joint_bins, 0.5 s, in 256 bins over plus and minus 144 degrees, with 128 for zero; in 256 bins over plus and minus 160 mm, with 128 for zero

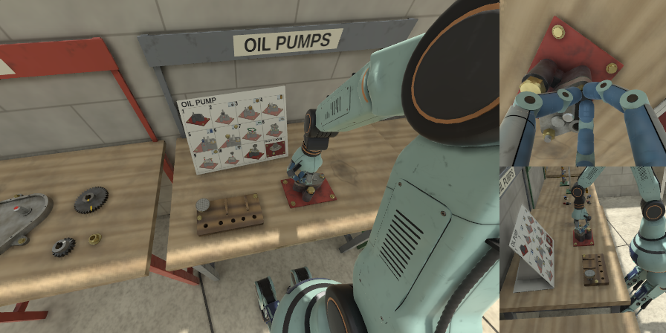R joints 13 9 123 3 39 -15, 358 -84 83, 0 0 -100, 100 0 0, 7, tips 0 -10 144, 13 2 145, -7 9 144. Torso joints 243. Base. Camera 46 191 633, 59 -15 -79, -25 -97 0

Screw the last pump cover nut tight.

128 128 128 128 128 126 0 128 128 128 130 128 129 128 130 129 128 128 128 128
